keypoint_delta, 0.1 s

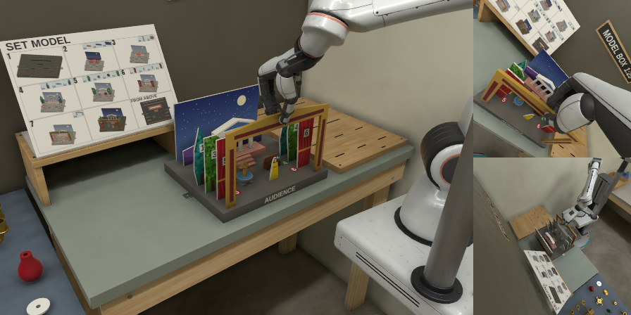R 114 390 936, 13 98 16, -61 -4 79, 3, tips 22 53 176, 34 77 178, 10 76 178, -14 61 80, -31 59 73. Base. Camera 1436, 0 48 88, 100 -1 0

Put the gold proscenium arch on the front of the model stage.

R500504501497499503502500496t501515495i498492497m499492496r500500500l501500500 B500500500
